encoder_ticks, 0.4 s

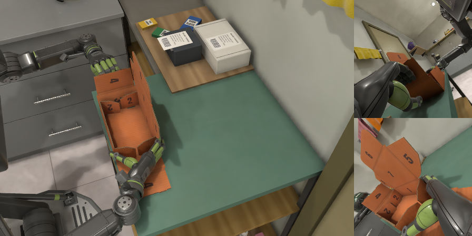R joints -1 24 -16 97 105 -44 -1, 406 -53 805, -15 98 -14, 99 15 3, 96, tips 15 -21 119, 21 132 105, 4 130 108, -13 131 104, -28 118 91. L joints 8 30 2 80 124 -89 -90, 398 200 824, 11 -83 -54, -7 54 -84, 42, tips 15 -18 124, 21 -75 125, 3 -76 125, -12 -76 122, -28 -78 110. Torso joints 371. Base. Camera 306 -730 1728, 22 60 -77, 93 -36 -1
2034,2317,1868,3155,3244,1546,2034,96,15,-21,119,21,132,105,4,130,108,-13,131,104,-28,118,91,2136,2387,2067,2956,3454,1034,1022,42,15,-18,124,21,-75,125,3,-76,125,-12,-76,122,-28,-78,110,371,0,0,2048

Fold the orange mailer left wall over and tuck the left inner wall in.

2032,2295,1871,3118,3270,1527,2008,96,7,-10,123,20,128,108,4,130,108,-13,131,104,-30,117,92,2204,2361,1985,2967,3441,1026,1058,43,15,-19,124,21,-75,125,4,-76,125,-12,-76,122,-27,-78,109,371,0,0,2048
